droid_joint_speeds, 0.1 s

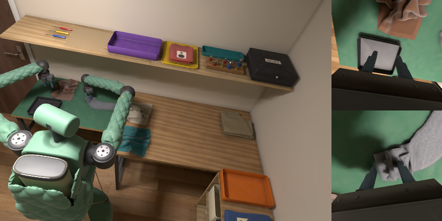R joints 95 7 -110 74 102 -77 113, 851 135 22, -6 -5 -100, -75 -66 7, 54. L joints 98 65 -92 106 94 -93 40, 745 426 192, 0 0 -100, -1 -100 0, 48. Torso joints 571. Base. Camera -589 -500 1547, 68 -5 -73, 9 -99 15

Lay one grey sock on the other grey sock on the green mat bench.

[-0.02, 0.00, 0.00, -0.01, -0.02, 0.01, -0.01, 0.50, 0.00, 0.00, 0.00, 0.00, 0.00, 0.00, 0.00, 0.56, 0.000, 0.000, 0.000, 0.00]
